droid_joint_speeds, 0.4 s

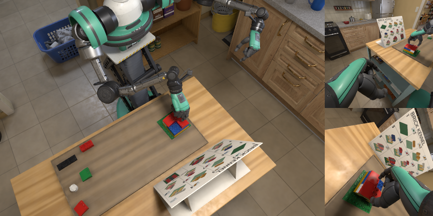R joints 40 15 -46 101 6 -105 39, 494 -84 995, -11 -26 -96, 99 -6 -10, 40, tips 15 9 124, 15 85 126, 6 43 74, -10 41 66, -21 39 59. L joints 36 62 -21 73 110 -82 -23, 478 373 1060, -28 -51 -82, -87 49 0, 38, tips 15 -10 124, 15 -84 125, 6 -43 74, -10 -40 66, -21 -39 59. Torso joints 362. Base. Camera 892 -485 2014, -40 31 -86, 66 75 -4

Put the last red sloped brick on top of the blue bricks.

[-0.08, 0.49, 0.27, 0.29, 0.27, 0.08, -0.27, 0.52, 0.000, -0.002, 0.000, 0.000, 0.000, 0.000, 0.000, 0.000, 0.000, 0.000, 0.000, 0.000, 0.000, 0.000, 0.000, 0.00, -0.01, 0.00, -0.01, 0.00, 0.00, -0.01, 0.60, 0.000, 0.000, 0.000, 0.000, 0.000, 0.000, 0.000, 0.000, 0.000, 0.000, 0.000, 0.000, 0.000, 0.000, 0.000, 0.001, 0.000, 0.000, 0.000]
